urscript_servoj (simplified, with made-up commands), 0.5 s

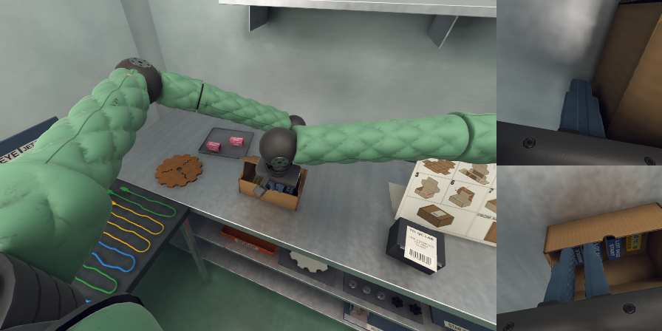R joints 91 21 -99 126 70 -88 109, 565 81 173, 28 -1 -96, 5 100 1, 11. L joints 92 30 -114 95 90 -67 152, 793 83 38, -1 0 -100, -100 4 1, 0. Torso joints 664. Base. Camera 143 28 658, 69 24 -69, 33 -95 0
right: servoj([1.5832, 0.3737, -1.7240, 2.2005, 1.2136, -1.5300, 1.9092])
right: rq_move(229)
left: servoj([1.6109, 0.5218, -1.9871, 1.6618, 1.5691, -1.1757, 2.6599])
left: rq_move(255)
set_torso([0.664])
set_base([0.000, 0.000, 0.0000])

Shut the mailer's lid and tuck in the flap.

right: servoj([1.5425, 0.3757, -1.6618, 2.0816, 1.4767, -1.4944, 1.7558])
right: rq_move(255)
left: servoj([1.6081, 0.5248, -1.9909, 1.6666, 1.5544, -1.1644, 2.6632])
left: rq_move(254)
set_torso([0.666])
set_base([0.000, 0.000, 0.0005])
